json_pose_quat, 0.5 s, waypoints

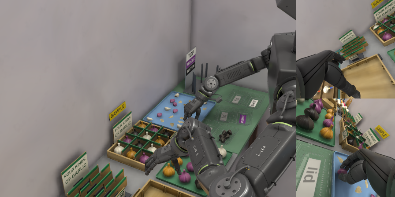R 404 -347 30, 3 2 -100, 76 65 4, 12, tips 13 25 105, 20 49 106, 5 51 105, -8 34 52, -18 33 46. L 437 180 198, 0 0 -100, -100 0 0, 81, tips 13 10 103, 18 -89 104, 3 -90 105, -11 -90 102, -24 -88 86. Base. Camera 264 1099 1033, 20 -83 -52, -98 -22 -3
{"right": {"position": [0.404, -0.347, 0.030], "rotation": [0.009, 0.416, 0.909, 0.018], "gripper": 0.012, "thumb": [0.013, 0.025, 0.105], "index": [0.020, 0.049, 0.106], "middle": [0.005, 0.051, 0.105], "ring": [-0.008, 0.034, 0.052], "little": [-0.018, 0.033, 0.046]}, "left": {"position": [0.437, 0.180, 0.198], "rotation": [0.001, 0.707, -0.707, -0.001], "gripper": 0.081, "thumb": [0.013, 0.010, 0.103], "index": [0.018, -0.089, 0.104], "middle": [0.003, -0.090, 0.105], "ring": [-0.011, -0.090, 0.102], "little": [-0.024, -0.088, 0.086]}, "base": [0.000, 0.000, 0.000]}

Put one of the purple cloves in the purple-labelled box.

{"right": {"position": [0.308, -0.378, 0.051], "rotation": [0.004, 0.554, 0.832, 0.012], "gripper": 0.000, "thumb": [0.013, 0.031, 0.104], "index": [0.019, 0.046, 0.105], "middle": [0.005, 0.048, 0.105], "ring": [-0.009, 0.035, 0.051], "little": [-0.018, 0.034, 0.046]}, "left": {"position": [0.437, 0.181, 0.198], "rotation": [0.000, 0.707, -0.707, 0.000]}}
